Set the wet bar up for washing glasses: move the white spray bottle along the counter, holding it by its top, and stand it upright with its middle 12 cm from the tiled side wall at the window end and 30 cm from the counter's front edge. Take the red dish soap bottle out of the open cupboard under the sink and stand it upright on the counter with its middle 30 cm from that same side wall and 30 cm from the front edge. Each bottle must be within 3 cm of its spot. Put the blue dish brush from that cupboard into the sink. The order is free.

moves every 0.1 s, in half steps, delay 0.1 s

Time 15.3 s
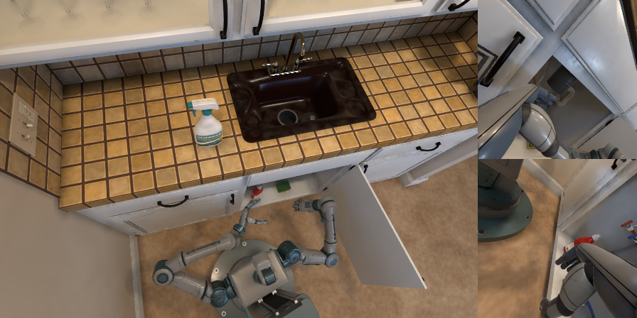C566 R620891341513599508402512514069t515506622i521590623m504590623r488590619l472591604e652893273 L548829324596513525525500403093t515510622i521397619m504395623r487394619l472398598e431836253

L498500501500498500500e502564540
L500500500e506564540
Le508568539
R498502505498502501500 L503506505502498499500e514562538
R496510523497506504500 L514520517502490499500e520538541
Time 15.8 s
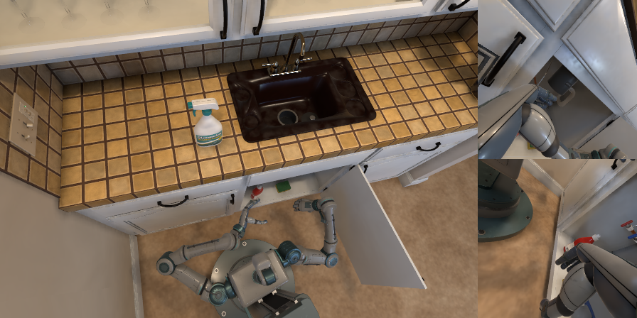C566 R620891341513599508402512514069t515506622i521590623m504590623r488590619l472591604e652893272 L548829324596513526526500403093t515510622i521397619m504395623r487394619l472398598e431854264

R496518543494512506500 L526538531501482497500
R494526565491518509500 L537554546504474498500
R491532580491520509500 L542568555504466498500
R489534588491522509500e486514562 L542578555502462499500
R487534589493522508500 L535584551500462500500
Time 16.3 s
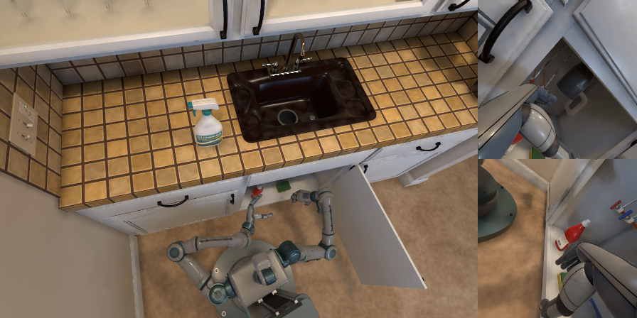C566 R618897356506600498404507527069t515506622i521590623m504590623r488590619l472591604e651894282 L556842336588511547547502412093t515510622i521397619m504395623r487394619l472398598e441858278

R485536593497520506500e494492551 L530590550496462502500
R484534591497520504500e503474544 L522590545495462503500
R482534592499520503500e506460545 L513594541491462505500
R481534590501516502500e508448544 L504596537489462506500
R478532589502516499500e505440547 L498596533488464507500
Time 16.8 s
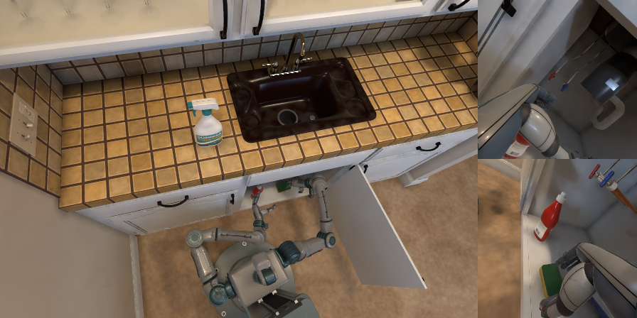C566 R614907381501600491411505545069t515506622i521590623m504590623r488590619l472591604e651889297 L561867349566516574575500433093t515510622i521397619m504395623r487394619l472398598e462854294

R478534589504516498500e503428551 L491598530486464508500
R477532588504514498500 L484598525483466507500
R477530583503512496500 L482594521482468508500
R482524571504510495500 L482584517483472507500
R486520558504510495500 L483570514485478506500
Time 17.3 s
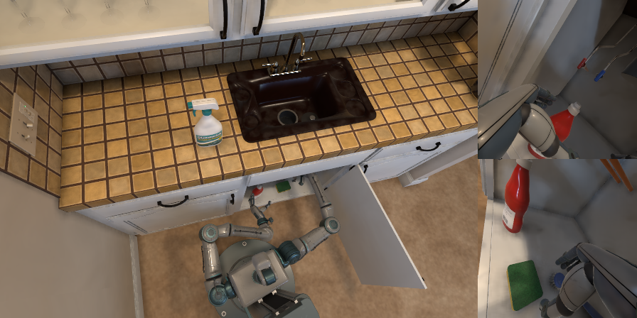C566 R608915404503600491417508556069t515505622i521590623m504590623r488590619l472591604e650867313 L557894357538531587592499461093t515510622i521397619m504395623r487394619l472398598e480856300

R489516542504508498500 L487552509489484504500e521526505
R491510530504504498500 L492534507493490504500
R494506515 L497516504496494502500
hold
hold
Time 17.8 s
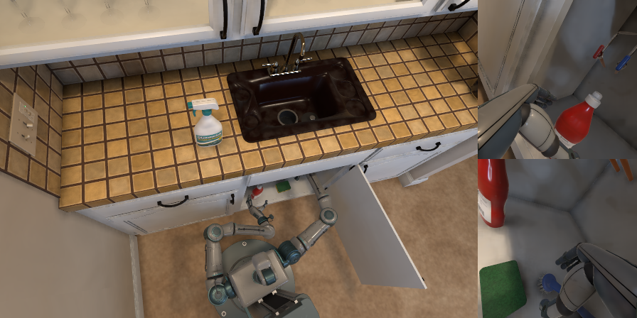C566 R606918412505600492420509559069t515505622i521590623m504590623r488590619l472591604e643853322 L554904359527538589596500471093t515510622i521397619m504395623r487394619l472398598e486860301

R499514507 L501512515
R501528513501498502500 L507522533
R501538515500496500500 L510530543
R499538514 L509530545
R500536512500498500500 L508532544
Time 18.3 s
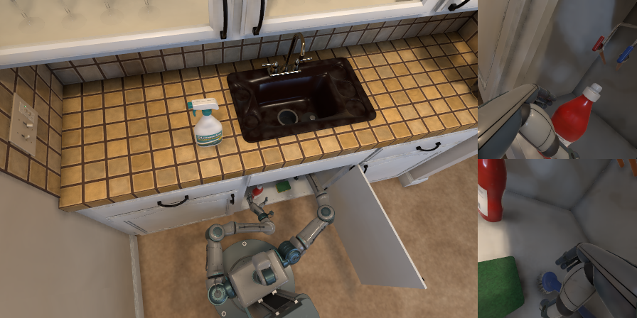C566 R606925415505600493419508558069t515505622i521590623m504590623r488590619l472591604e639852327 L556910368526538589596500472093t515510622i521397619m504395623r487394619l472398598e489867301

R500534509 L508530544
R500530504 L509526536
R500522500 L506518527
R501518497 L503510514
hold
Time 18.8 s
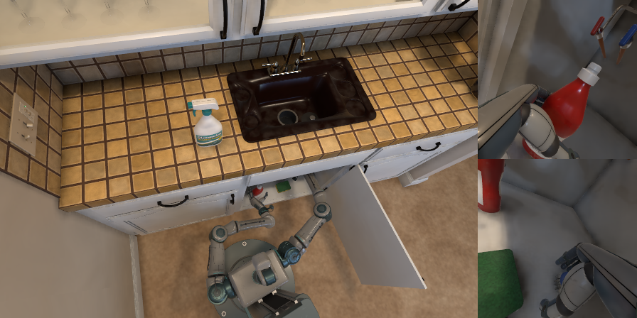C566 R606931417505600493419508557069t515505622i521590623m504590623r488591619l472591604e637853329 L557916376526538589596500472093t515510622i521396619m504395623r487394619l472398598e493873300

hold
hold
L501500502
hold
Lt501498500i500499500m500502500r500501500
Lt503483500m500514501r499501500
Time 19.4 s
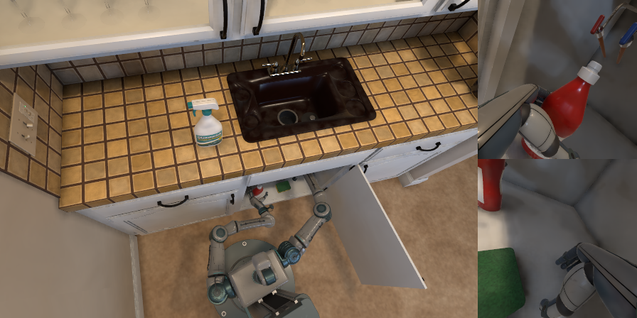C566 R606932416505600493419508558069t515505622i521590623m504590623r488590619l472591604e637853329 L558916376527538589596499471093t515510622i521396619m504395623r487394619l472398598e493874300

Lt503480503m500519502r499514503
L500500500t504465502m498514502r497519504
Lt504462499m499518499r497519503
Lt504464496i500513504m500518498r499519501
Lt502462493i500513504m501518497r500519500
